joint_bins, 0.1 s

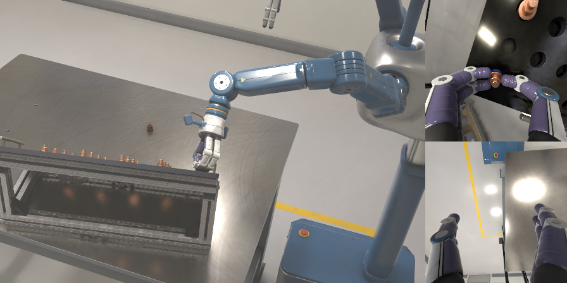R joints 163 -16 79 16 -83 -86, 532 -109 383, 0 0 -100, 1 100 0, 126, tips 0 -75 146, 12 74 147, -12 74 147. L joints 151 46 74 -91 -69 125, 526 712 283, -1 73 -69, 49 -59 -64, 15, tips 0 17 129, 12 -15 131, -12 -15 131. Torso joints 741. Camera 235 1811 1220, 19 -78 -59, -95 -30 10

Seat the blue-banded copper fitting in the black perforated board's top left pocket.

129 128 128 128 128 128 255 128 128 128 128 128 128 128 128 128 119 124 114 141 123 119 1 128 128 128 128 128 128 128 128 128 128
